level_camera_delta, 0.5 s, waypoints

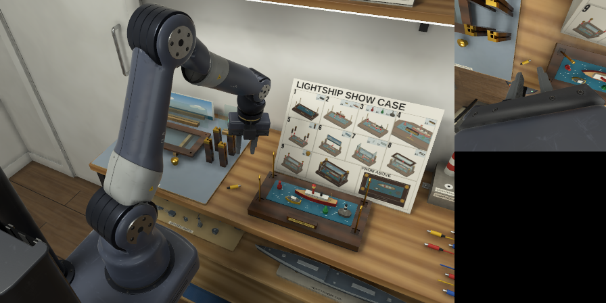R 7 726 838, -12 99 6, 99 12 5, 31. Base. Camera 877, -4 66 75, 100 6 0

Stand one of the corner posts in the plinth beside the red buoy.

R430518585490558488503 B500500500
